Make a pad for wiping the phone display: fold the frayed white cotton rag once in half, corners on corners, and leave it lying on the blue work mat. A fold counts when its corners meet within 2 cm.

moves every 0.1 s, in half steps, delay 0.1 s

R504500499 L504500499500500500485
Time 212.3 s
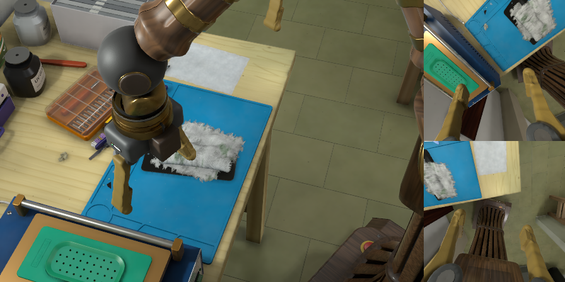C552 R533659441500600500570500571100e602597473 L479660358501600501570499572100e541557359

L506502513500498500500
L513506536498494501470
R503498497 L522512568498488501500
L532520594498484501484
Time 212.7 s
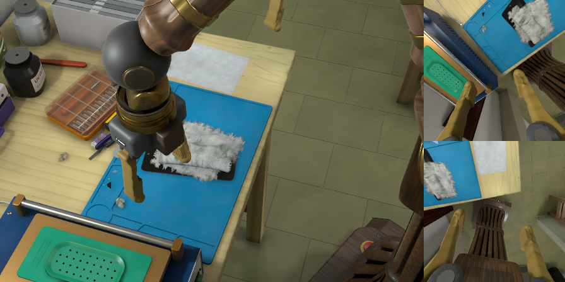C552 R533659441500600500570500571100e602597473 L481661362500600500568500573069e541557361

L538528610498482501500
L539534615498482501480
L539540615498480501500
L536548612498480501500e499554581
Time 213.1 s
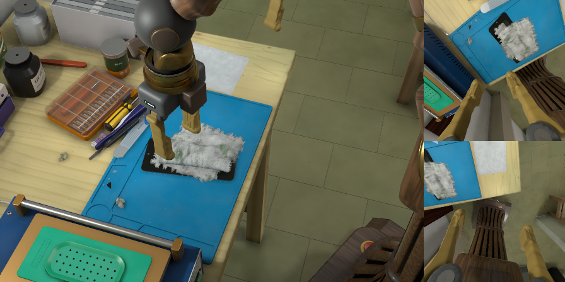C552 R533659441500600500570500571100e602597473 L487667381499600498559502580040e547561374

L535556607498480501500e483552563
L533564604500480503500e468552549
L532574594500480503500e458560550
L528586587500480503500e453570552
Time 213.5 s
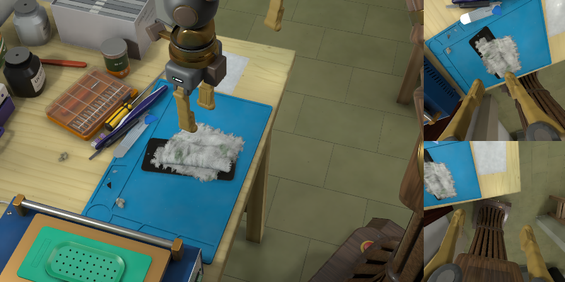C552 R533659441500600500570500571100e602597473 L492676398499600496550504586039e549567384

L524584570501484502500e453576552
L518574548501486502500e457572545
L511550525e467556532
Le473540521
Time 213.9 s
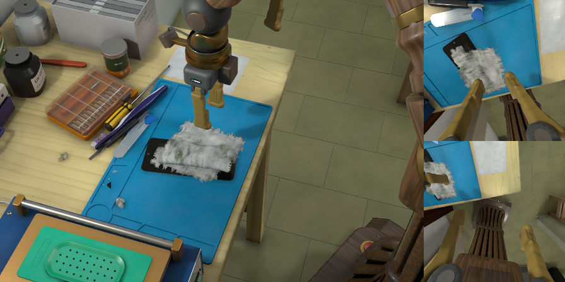C552 R533659441500600500570500571100e602597473 L496692412498600495540506592039e544576391

hold
hold
hold
hold
L502498499500498500500
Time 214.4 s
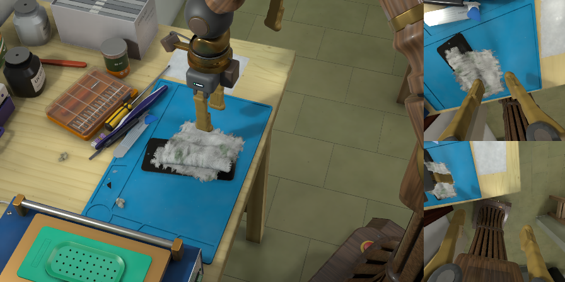C552 R533659441500600500570500571100e602597473 L497694413498600495539505592039e542578393

L503496497
hold
L503496495
hold
hold
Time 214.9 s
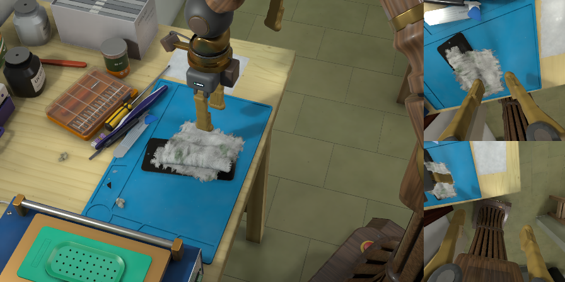C552 R533659441500600500570500571100e602597473 L497693413498600495538505592039e542577393

hold
R514498509 L502514499
R527498522 L502528499
R544498541 L503544500
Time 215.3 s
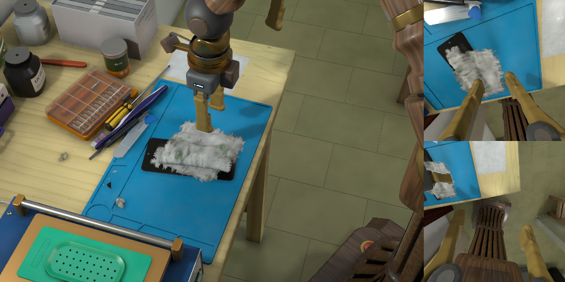C552 R534659442500600500570500572100e602597473 L497695413498600495538505592039e542578393

R557500556 L504548499
R567500564 L503544497
R567498564 L503536497
R557498554 L503524497
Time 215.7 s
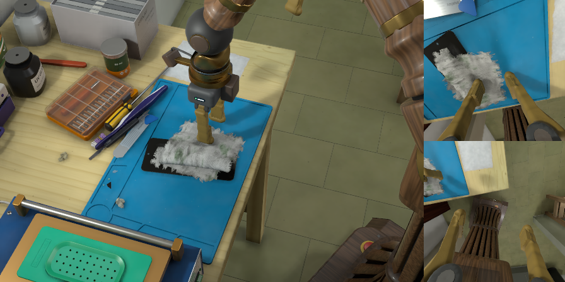C552 R544659452500600500570500571100e612596482 L497703413498600495538505592039e538583395

R543498540 L503516497501500502487
R526498520 L503508500
L504504502500500500478
hold
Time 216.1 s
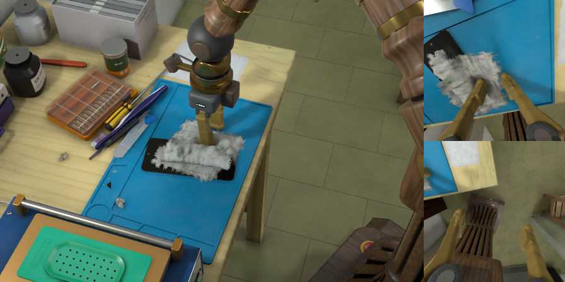C552 R551659458500600500570500571100e621596488 L497706413498600495538505592023e537585396

L504502502500500500492
L504500502500500500493
L504502505
hold
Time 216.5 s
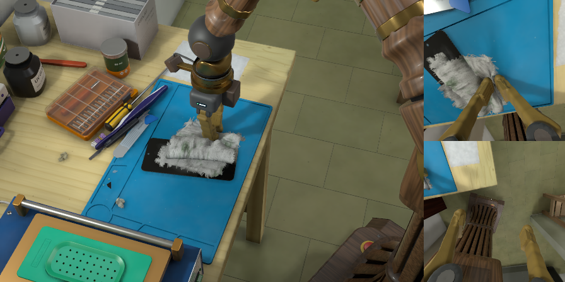C552 R551659458500600500570500571100e621596488 L497706414498600495538506592004e537586396

L504502505
R502500499 L505500506
L506498510
L506494519
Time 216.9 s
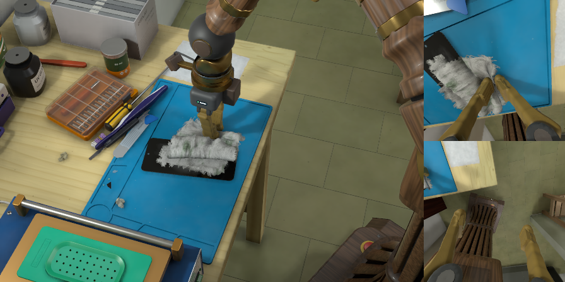C552 R550659458500600500570500571100e621596488 L497706415498600494538506592004e538586397

L505488527503498500500e496526514
L504486541e493528514
L504488550e489532515
L504490560500496500500e490540519
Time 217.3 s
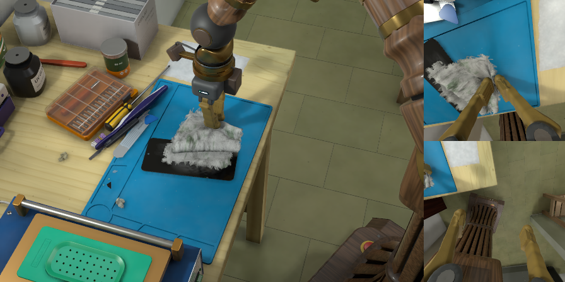C552 R550659459500600500570500571100e621596488 L498705421498600495538505592004e539587398

L507494563e489546520
L510494563500496500500e486548520
L511494562e485548519
L514494562e485550519
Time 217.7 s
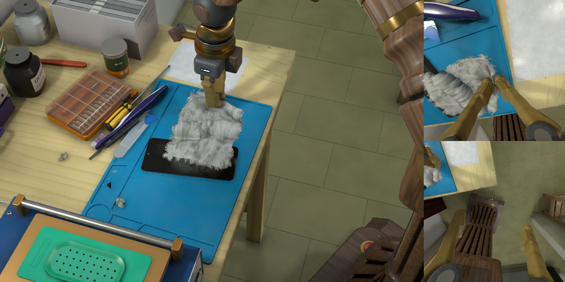C552 R550659459500600500570500571100e621596488 L499704432498600495536506593004e540590400

L517494562503496500500e485550519
L517492556e483550517
L518492548e481548514
L516492537500498500500e481546511
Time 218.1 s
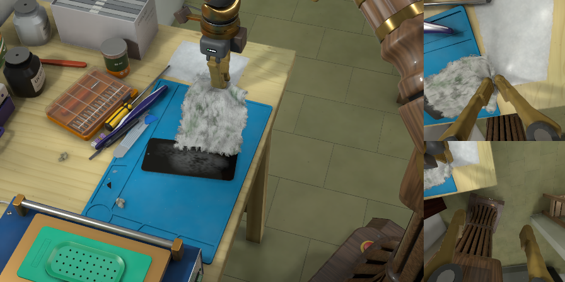C552 R550659459500600500570500571100e621596488 L501703444498600495534505594004e540593402

L514492528e482542510
Le484540512
hold
L504498499
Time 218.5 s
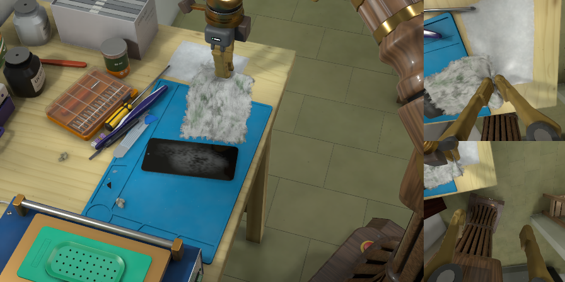C552 R550659459500600500570500571100e621596488 L503702448498600495533506594004e539595403

hold
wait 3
R505496496
hold
hold
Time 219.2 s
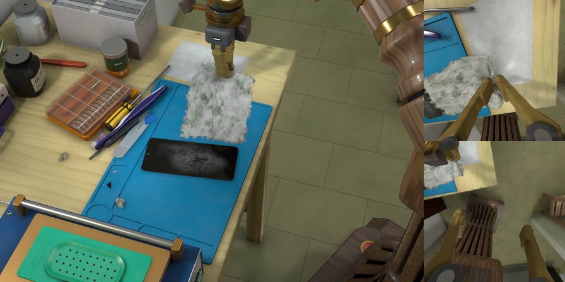C552 R550659459500600500570500571100e621596488 L503702448498600495533505594004e540595403

hold
hold
L501492489500498500500
L499488477500496500500e472516492
L496486461503496500500e463502479
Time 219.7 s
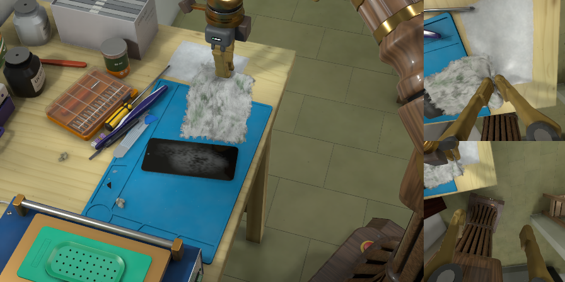C552 R551659458500600500570500571100e621596488 L503702448498600495533505594004e540595403

R502498496 L494490447503496500500e462496475
L490492434502496499500
L489494427500496500500
L488496423500496500500
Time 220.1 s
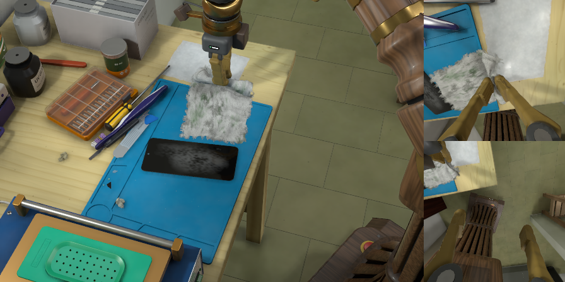C552 R551659458500600500570500571100e621596488 L502700442499600496531504595004e536589397

L490496421500496500500
L488500423500496500500
L489502427500494500500
L492508436
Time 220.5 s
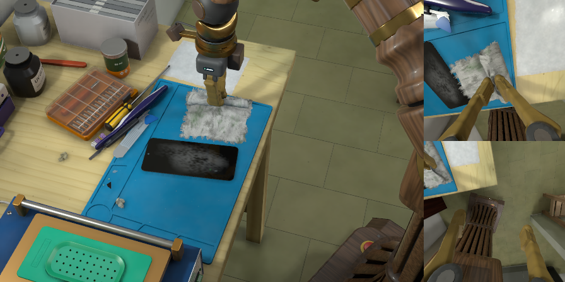C552 R551659458500600500570500571100e621596488 L499700427499600496528504596004e533583391

L494508447500496500500
L494510460500496500500
L496508471500496500508
L500504484500496500500
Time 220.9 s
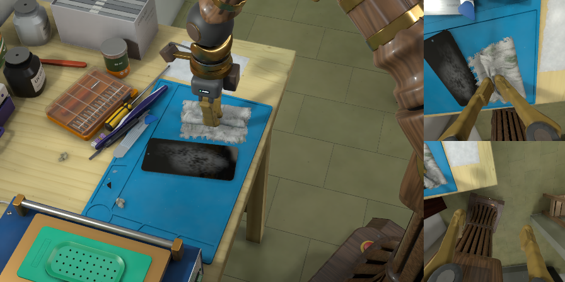C552 R551659458500600500570500571100e621596488 L497702417499600497526504597004e529582387

hold
hold
L503498497500500500514
L504498499
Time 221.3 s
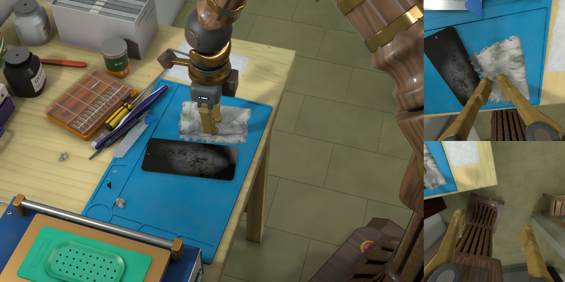C552 R551659458500600500570500571100e621596488 L497702415499600497524503597012e529582386

L507498502500500500518
L517496507
L527496513500500500508
L539498511
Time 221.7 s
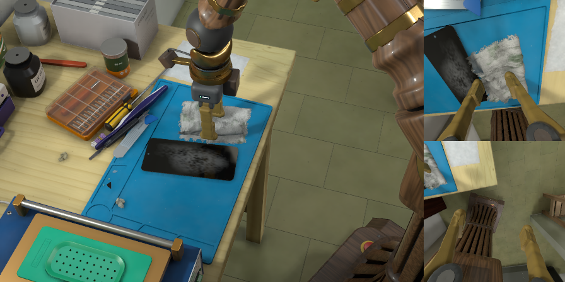C552 R551659458500600500570500571100e621596488 L497702416499600496524504597040e529582387

L546502505
L536504487
L522502470
L508500451
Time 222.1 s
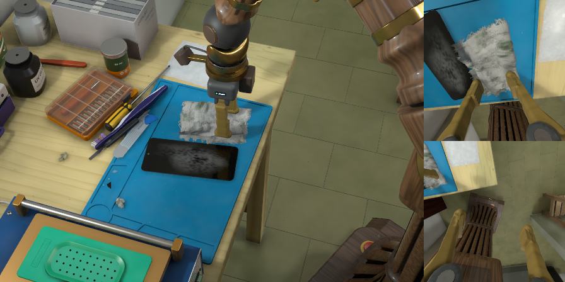C552 R551659458500600500570500571100e621596488 L504703417499600496524504597044e533580389

L498500440
L494500436
L492498436
L493494440
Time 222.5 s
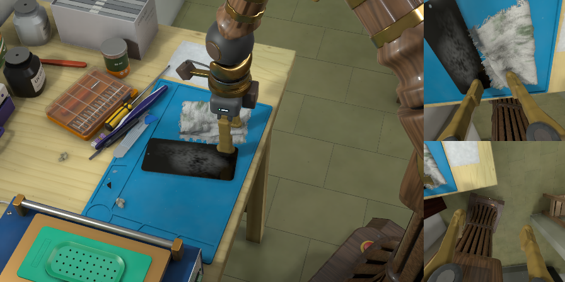C552 R551659458500600500570500571100e621596488 L505703409499600497524503597044e531578385

L494490447
L497490466
hold
hold
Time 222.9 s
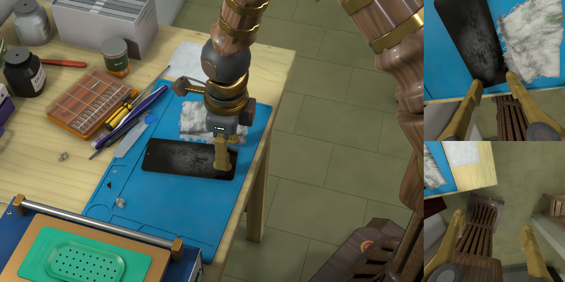C552 R551659458500600500570500571100e621596488 L503702399499600497524503597044e528576379

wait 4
L503500497
hold
hold
L504492510
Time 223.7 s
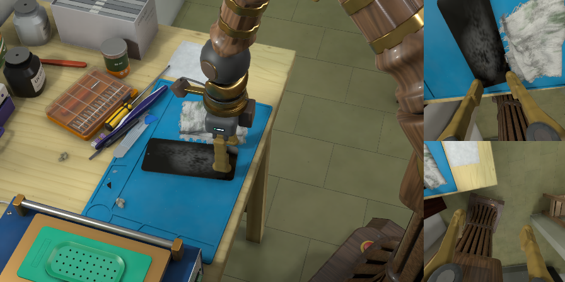C552 R551659458500600500570500571100e621596488 L503702398499600496524504597044e528576379

L505484524
L511482549
L514488565
L515500569
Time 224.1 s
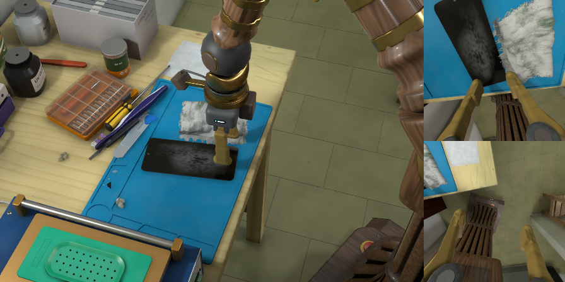C552 R551659458500600500570500571100e621596488 L503700402499600496524504597044e530575381

L513512560
L511520540
L508524522
L504520505
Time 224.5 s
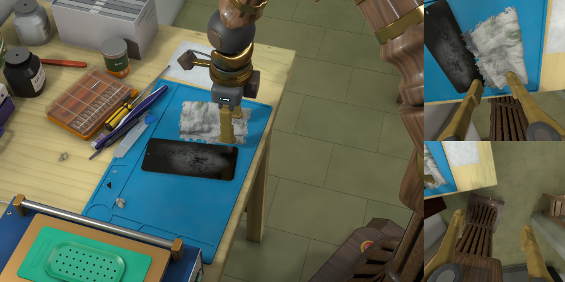C552 R551659458500600500570500571100e621596488 L506701413499600496524504597044e534578387

L501512492
L497504476
L493500461
L491496450
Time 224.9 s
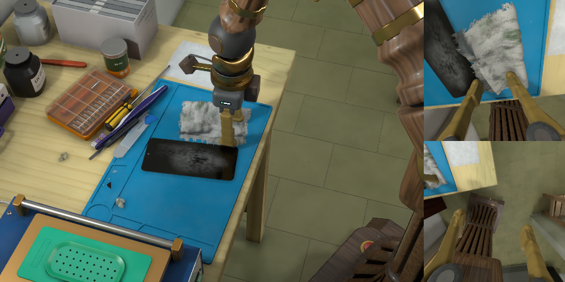C552 R551659458500600500570500571100e621596488 L506704413499600496524504597044e532580388

L491494444
L492492446
L493492450
L493488458
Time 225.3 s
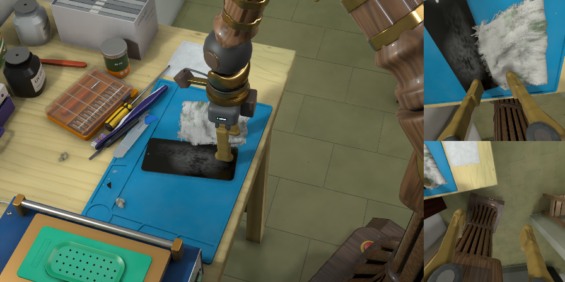C552 R551659458500600500570500571100e621596488 L504704404499600497524503597044e529578383

L497486466
L497488479
L501492489
hold
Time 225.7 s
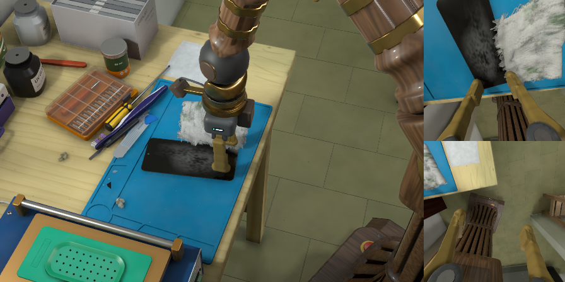C552 R551659458500600500570500571100e621596488 L502702398499600497524503597044e528576379

hold
hold
L499482487
L496462477
L491438460
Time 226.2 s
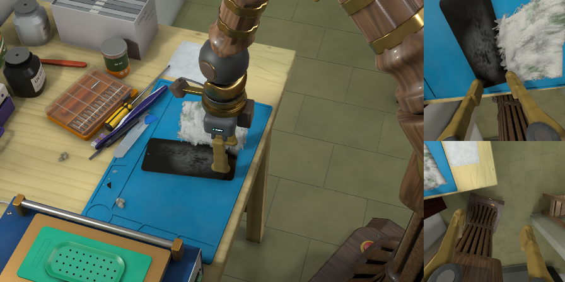C552 R551659458500600500570500571100e621596488 L502701398499600496524504597044e528575378

L491426450
L491434450
L494452460
L497474476
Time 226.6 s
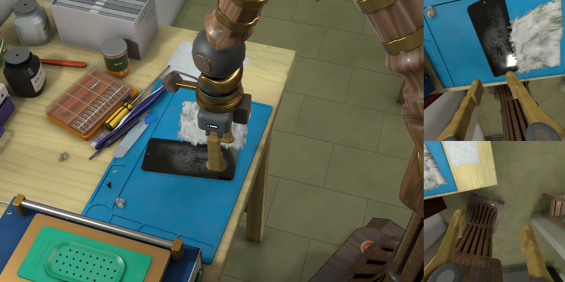C552 R551659458500600500570500571100e621596488 L500689390499600497524503597044e531566368

L498488489
hold
hold
hold
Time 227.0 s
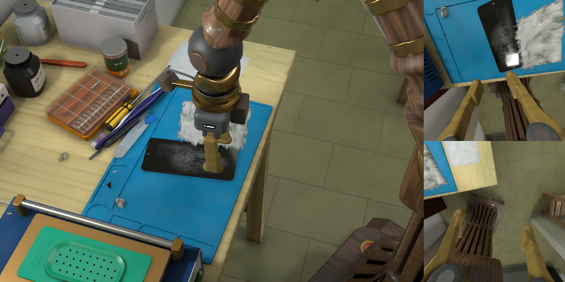C552 R551659458500600500570500571100e621596488 L500686387499600497524503597044e532564365

hold
hold
hold
hold
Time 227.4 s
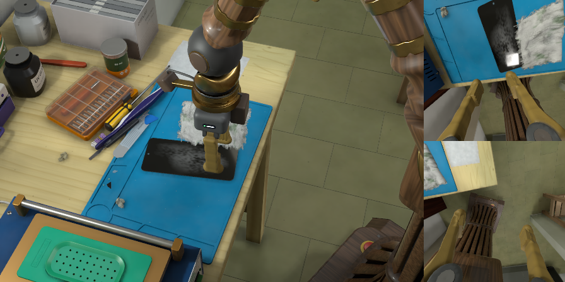C552 R551659458500600500570500571100e621596488 L500686387499600497524504597044e533564365

hold
hold
hold
hold
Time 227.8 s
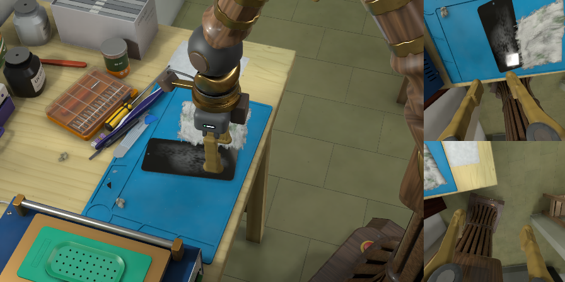C552 R551659458500600500570500571100e621596488 L500686387499600497524504597044e533564365

done
